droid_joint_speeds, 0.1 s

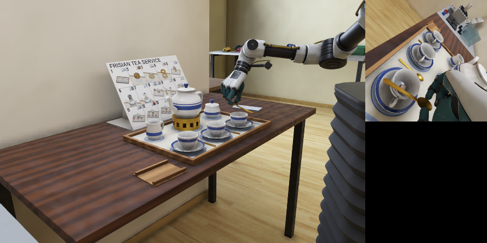R joints 8 59 93 87 -73 -62, 436 -453 88, 9 -7 -99, 50 87 -2, 7, tips 18 31 106, 19 62 108, 6 44 66, -10 41 60, -22 40 54. Torso joints 330. Base. Camera 428 775 396, 17 -94 -30, -99 -17 -2

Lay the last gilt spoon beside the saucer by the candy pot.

[0.01, -0.01, 0.00, -0.01, -0.01, 0.01, 0.96, 0.000, 0.000, 0.000, 0.000, 0.000, 0.000, 0.000, 0.000, 0.000, 0.000, 0.000, 0.000, 0.000, 0.000, 0.000, 0.000, -0.033, -0.081, -0.12]
